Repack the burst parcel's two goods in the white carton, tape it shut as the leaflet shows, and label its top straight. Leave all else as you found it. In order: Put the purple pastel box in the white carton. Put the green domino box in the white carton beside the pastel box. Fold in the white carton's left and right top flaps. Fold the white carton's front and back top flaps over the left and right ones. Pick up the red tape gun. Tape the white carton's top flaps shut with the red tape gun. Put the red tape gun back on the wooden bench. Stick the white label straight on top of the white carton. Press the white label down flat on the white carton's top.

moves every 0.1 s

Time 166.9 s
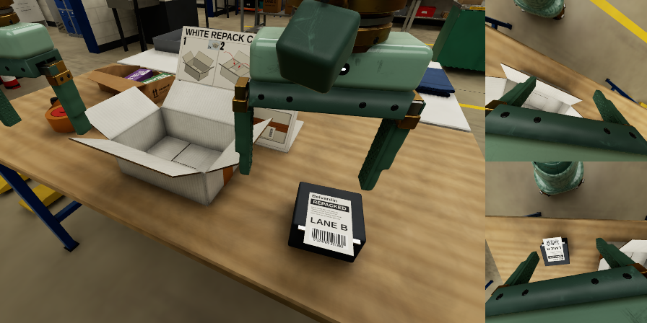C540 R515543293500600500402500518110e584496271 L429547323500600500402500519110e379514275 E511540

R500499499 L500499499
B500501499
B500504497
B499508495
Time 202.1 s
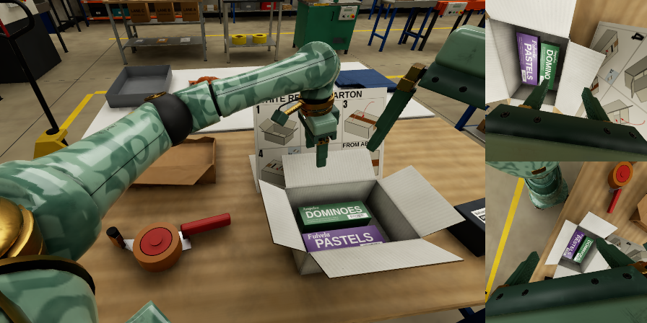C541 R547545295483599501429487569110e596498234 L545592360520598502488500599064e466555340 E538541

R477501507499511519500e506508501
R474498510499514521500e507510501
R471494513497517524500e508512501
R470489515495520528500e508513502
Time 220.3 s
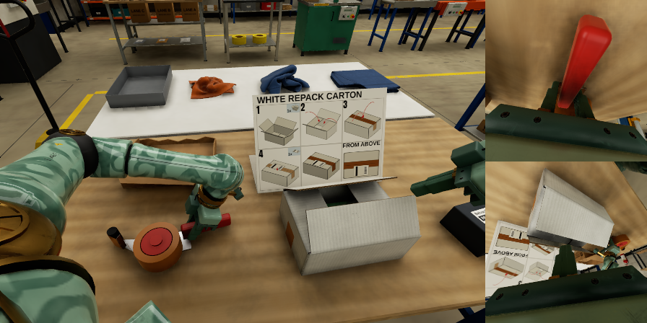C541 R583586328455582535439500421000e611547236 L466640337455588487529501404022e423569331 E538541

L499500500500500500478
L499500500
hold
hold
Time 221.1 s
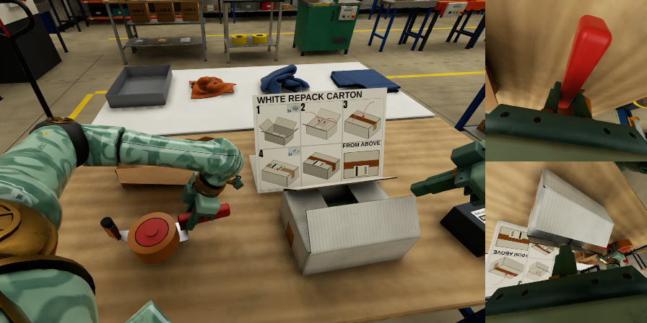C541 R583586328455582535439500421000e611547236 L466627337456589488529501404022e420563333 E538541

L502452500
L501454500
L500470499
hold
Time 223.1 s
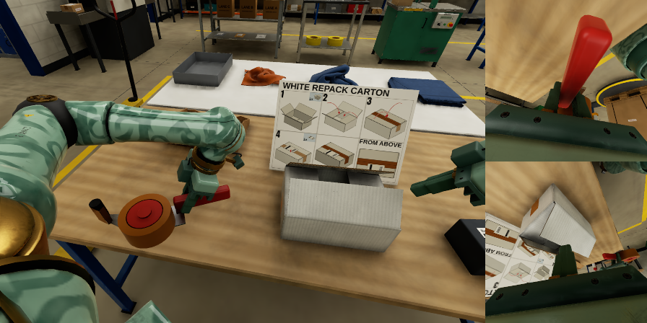C541 R583586328455582535439500421000e608547237 L466612337456589487529501404022e419554338 E538541

B500440548
B500442546
B500446543
B500452538
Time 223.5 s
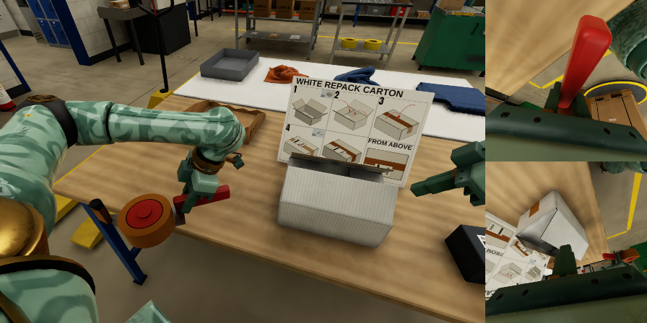C541 R582586328455582535439500421000e610547237 L466612337456589487529501404022e419554334 E538541

B500458534
B500464529
B499472522
B499480515
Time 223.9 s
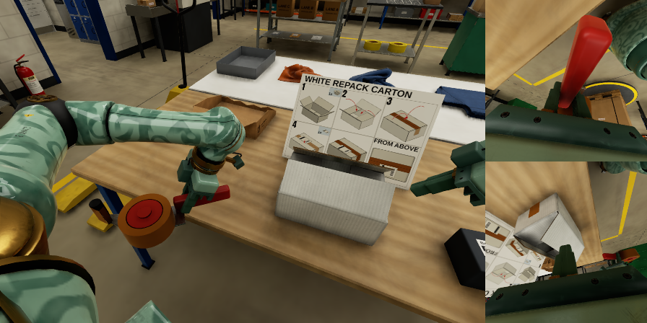C541 R582586328455582535439500421000e609547237 L466612337455589487529501404022e418554336 E538541

B500489509
hold
hold
hold
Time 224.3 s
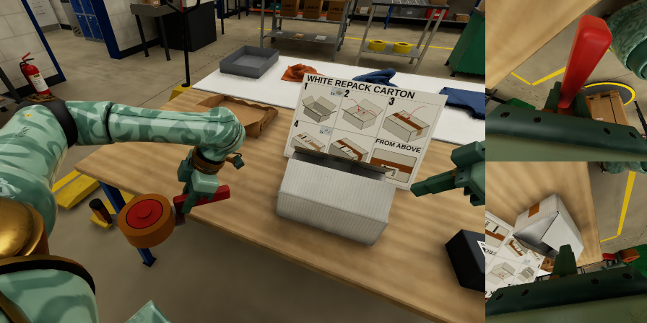C541 R583586328455582535439500421000e611547236 L466612337456589487529500404022e419554334 E538541

hold
hold
hold
hold
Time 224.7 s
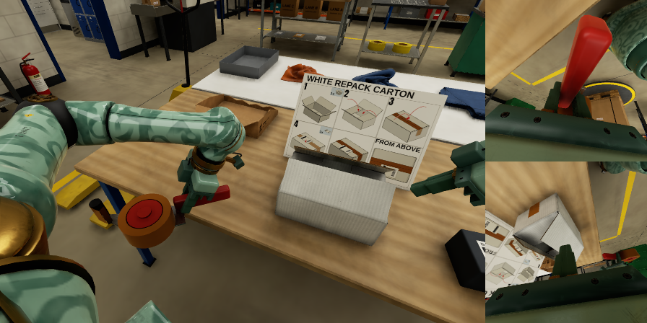C541 R583586328455582535439500421000e611547236 L466612337456589487529501404022e419554334 E538541

R517499486 L512476495501495495500
R534499472 L524452490503490488500
R542499465 L530443487505488485500
R540499466 L530444489505487485500
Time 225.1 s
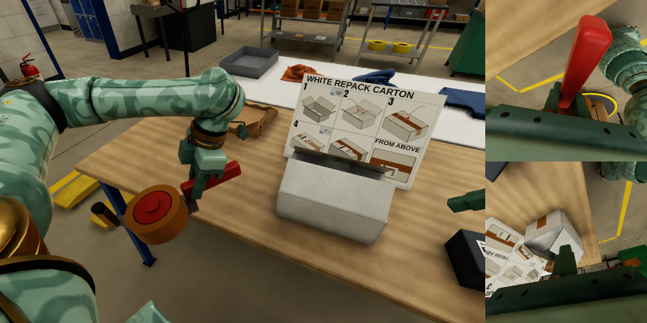C541 R597586318455582536438500421000e616548227 L476594333474596488542500409022e417547335 E538541

R539500468 L531446493505486483500
R540500468 L533446496505485481500
R540500467e510497475 L536448498505484480500
R537499470 L537451501506483479500
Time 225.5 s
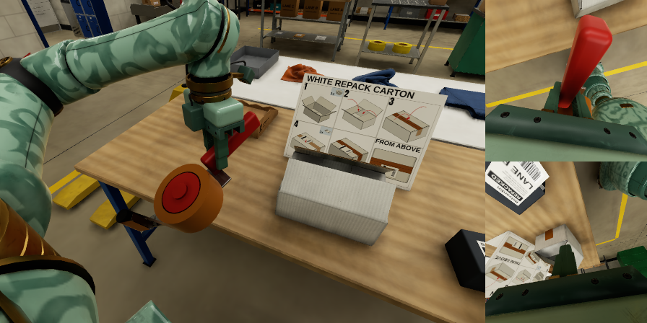C541 R614586304455582536439501421000e622548215 L491571332506600494562492422022e418539335 E538541

R522499481 L537457507507482478500
R507500494 L535463512507482477500
L533469517507482477500
L532474521507482477500
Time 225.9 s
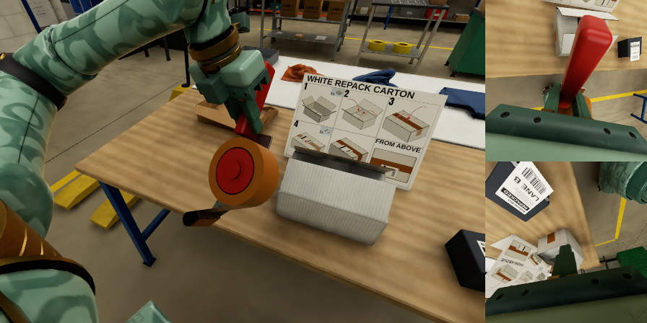C541 R618586301455582535439500421000e623548211 L506557338539592511576476439022e419537335 E538541

L531480525507483478500
L530486530507483478500
L528491535507482477500
L525494539507482477500
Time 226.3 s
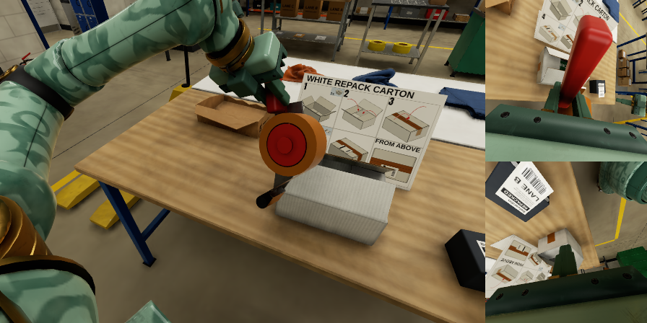C541 R618586301455582535439500421000e623548212 L518552350559575531578457455022e420542336 E538541

R499499499 L523498543507483477500
R496499500500500500540 L522502547507482477500
R476502508500500500540 L521505550507482477500
R455505517500500500540 L521507549508483478500
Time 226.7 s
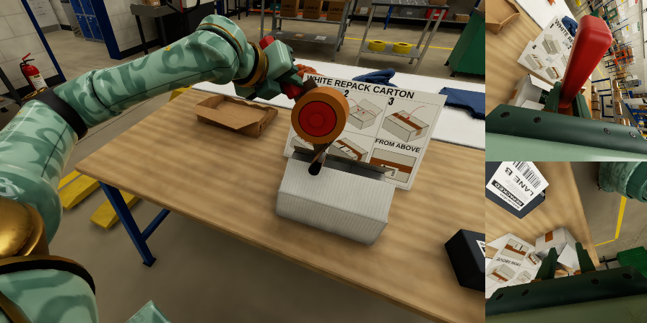C541 R611587303455582535439500421045e622548212 L529553373568544558568433471022e422551336 E538541

R445505522501501501527 L528505530506489486500
R445504524502503502535 L537501506504495495500
R447505527506507504500e494508514 L547496488503498501500
R449505531510512506516e495511510 L551494479503499503500
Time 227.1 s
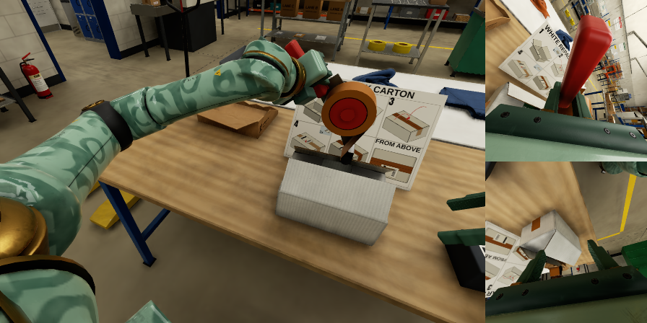C541 R587590315455578543433502426093e620551218 L546554375565537567567431472022e439559339 E538541

R451503535513514507500e493514511 L552493476503500504500
R451503537513514508512 L552494476502501504500
R454503540512514508500 L551495476502501504500
R457504543512514507500 L551497475502501505500
